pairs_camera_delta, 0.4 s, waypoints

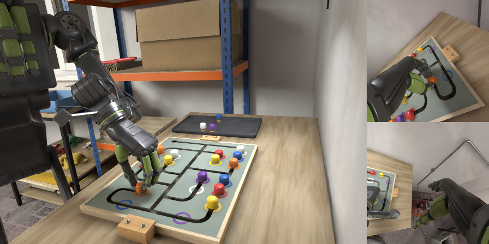R -233 -79 362, 8 95 31, 63 19 -75, 96, tips 15 -12 123, 21 106 124, 4 106 125, -13 107 122, -28 104 102. L -94 131 551, 8 95 31, -91 -6 41, 16, tips 15 -31 124, 24 -62 125, 6 -63 125, -10 -43 56, -22 -42 51. Base. Camera 329, -8 -95 -31

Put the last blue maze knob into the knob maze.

R: position x=-1 y=+0 z=+0 | L: position x=+27 y=-45 z=+48 rotation rx=+0.1 ry=+0.0 rz=+0.1 grip=+21 thumb thumb_x=+0 thumb_y=+11 thumb_z=+0 index index_x=+0 index_y=-10 index_z=+0 middle middle_x=+0 middle_y=-10 middle_z=+0 ring ring_x=+0 ring_y=+1 ring_z=+4 little little_x=+0 little_y=+1 little_z=+3 | base forward=+0 left=+0 turn_left=+0.0
